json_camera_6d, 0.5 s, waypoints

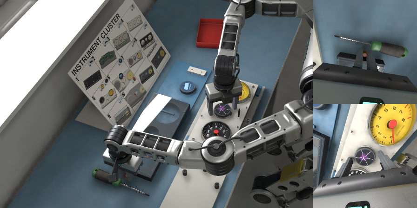R 226 15 1522, 8 63 77, 96 -24 10, 76. L -93 229 1416, 8 63 77, -90 -29 33, 12. Base. Camera 1245, -8 -63 -77
{"right": {"position": [0.226, 0.015, 1.522], "rotation": [-0.250, -0.738, 0.626, 0.965, -0.243, 0.099], "gripper": 0.076}, "left": {"position": [-0.093, 0.229, 1.416], "rotation": [-0.429, 0.723, -0.542, -0.900, -0.287, 0.330], "gripper": 0.012}, "base": [0.000, 0.000, 0.000]}

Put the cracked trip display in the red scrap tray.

{"right": {"position": [0.226, 0.011, 1.517], "rotation": [-0.250, -0.738, 0.627, 0.965, -0.243, 0.099], "gripper": 0.040}, "left": {"position": [-0.093, 0.229, 1.416], "rotation": [-0.429, 0.723, -0.542, -0.900, -0.287, 0.330], "gripper": 0.008}, "base": [0.000, 0.000, 0.000]}
